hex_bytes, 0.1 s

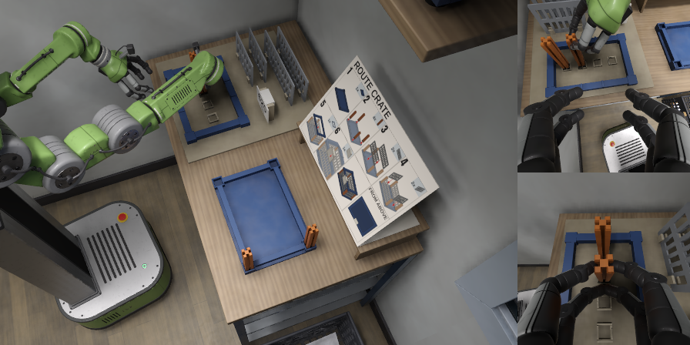R -214 1142 983, -21 79 58, 94 0 35, 16, tips 18 -15 145, 18 17 146, -18 5 142, -18 -4 141. L -370 1065 887, 55 83 10, 17 0 -99, 59, tips 18 37 147, 18 -37 147, -18 -37 147, -18 37 147. Base. Camera 1268, -1 88 47, 100 2 0

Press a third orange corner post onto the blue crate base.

856809792800800800FD2800800800800800800800800800800800800800800800800800800884800800800800800800800800800800800800800800800
